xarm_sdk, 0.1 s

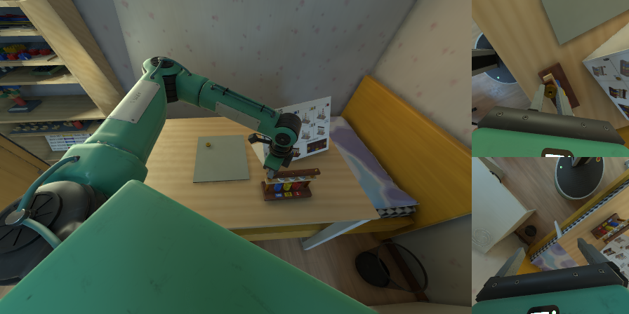R 375 -418 463, 0 0 -100, 0 100 0, 110. L 475 60 166, 0 0 -100, 99 -10 0, 24. Base. Head 27 51. Camera 122 33 661, 56 29 -78, 45 -89 0
right.set_servo_cartesian([375.3, -418.4, 463.2, 179.9, -0.1, -179.9])
right.set_gripper_position(850)
left.set_servo_cartesian([475.5, 60.2, 166.1, 179.9, -0.2, 84.2])
left.set_gripper_position(186)
base.move(0.0, 0.0, 0.0)
head.move(26.9, 50.9)

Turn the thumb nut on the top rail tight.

right.set_servo_cartesian([375.2, -418.6, 463.1, 179.9, -0.1, -180.0])
left.set_servo_cartesian([474.9, 59.6, 165.6, 180.0, -0.2, 58.2])
left.set_gripper_position(0)
base.move(-0.1, 0.1, 0.0)
head.move(26.7, 50.9)
